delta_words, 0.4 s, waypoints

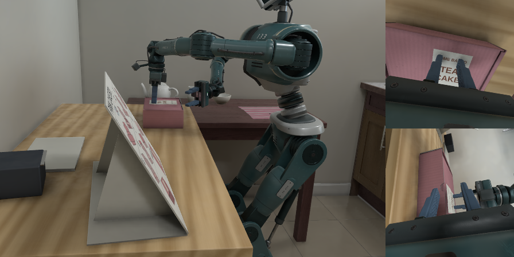R -7 315 1523, -59 9 -80, -4 -100 -8, 44. L -150 319 1502, -6 100 0, -7 0 100, 30. Base. Camera 405, 1 28 96, 100 -3 0

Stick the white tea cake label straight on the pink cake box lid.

R left 8 down 20 tipaway 0 L left 1 down 5 near 1 tipaway 0 open 1 B500500500
